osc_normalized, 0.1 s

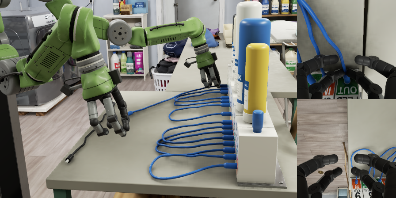R 486 -400 140, 29 0 -96, 0 100 0, 26, tips 18 -21 130, 18 21 130, -18 16 147, -18 -17 146. L 704 369 34, 33 -5 -94, 15 99 0, 26, tips 18 21 131, 18 -21 131, -18 -10 143, -18 7 143. Base. Camera 709 -1188 463, -17 94 -29, 98 17 -4

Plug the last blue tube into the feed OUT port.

[0.000, 0.000, 0.000, 0.000, 0.000, 0.000, 0.58, 0.000, 0.000, 0.000, 0.000, 0.000, 0.000, 0.000, 0.000, 0.000, 0.000, 0.000, 0.000, 0.000, 0.000, 0.000, 0.000, 0.000, 0.000, 0.59, 0.000, 0.000, 0.000, 0.000, 0.000, 0.000, 0.000, -0.096, 0.022, 0.000, 0.122, 0.050, 0.000, 0.000, 0.000]
